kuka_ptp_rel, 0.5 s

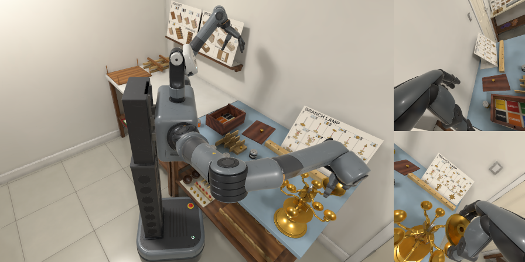R joints 117 96 -112 99 123 -52 -19, 596 -369 325, 0 0 -100, 83 56 0, 59, tips 17 9 123, 27 88 124, 6 81 124, -13 42 57. L joints 3 88 52 94 97 -108 -4, 399 548 496, 1 0 -100, -98 20 -1, 96, tips 17 13 122, 29 -106 123, 6 -107 125, -18 -107 121. Torso joints 634. Base. Camera 40 -809 966, 10 77 -63, 100 -9 5

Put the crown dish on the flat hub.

R: PTP_REL {A1 1.33, A2 4.83, A3 0.16, A4 12.00, A5 -6.20, A6 2.36, A7 9.36}
R: GRIP(43.9)
L: PTP_REL {A1 0.01, A2 0.06, A3 -0.07, A4 0.03, A5 0.03, A6 0.05, A7 0.06}
